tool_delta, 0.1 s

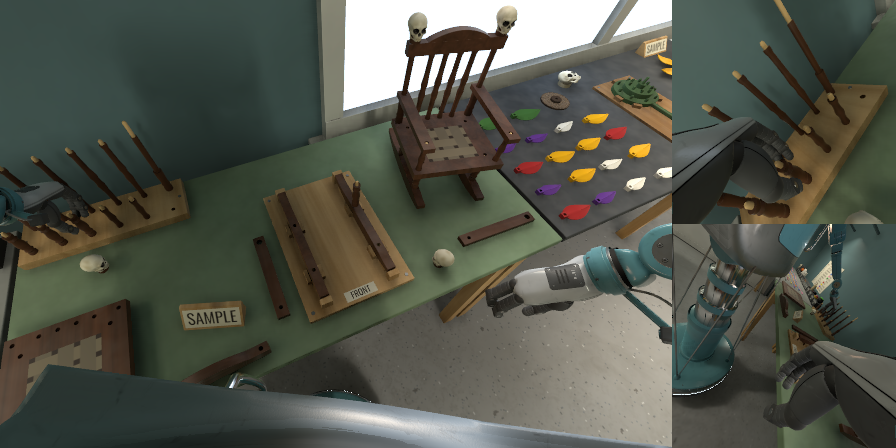R 302 524 171, -1 100 1, -100 -1 10, 35, tips 15 22 125, 24 72 126, 7 71 126. L -561 561 377, 0 100 0, 14 0 -99, 27, tips 15 -26 125, 23 -68 126, 6 -67 126. Base. Camera 1399, 0 84 55, 100 0 0

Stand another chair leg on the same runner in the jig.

R500500500t500500500i500501500m500501500 L500500500500500500489t500493500i500507500m500506500 B500500500
